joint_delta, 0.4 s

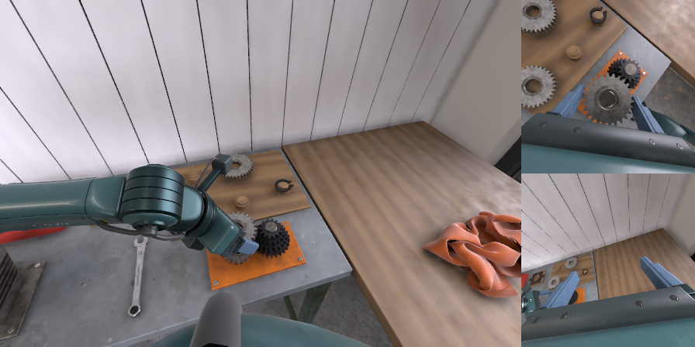R joints 81 115 -32 131 -71 69 25, 329 -385 408, 83 9 -55, 8 -100 -4, 110. L joints 77 34 -88 129 -122 71 44, 367 1 92, 30 -40 -87, -81 -59 0, 82. Torso joints 352. Base. Head -8 43. Camera 112 -12 477, 72 -10 -68, -14 -99 0

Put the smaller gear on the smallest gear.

R501501499500500500500500 L469502479491456482498485 B500500500
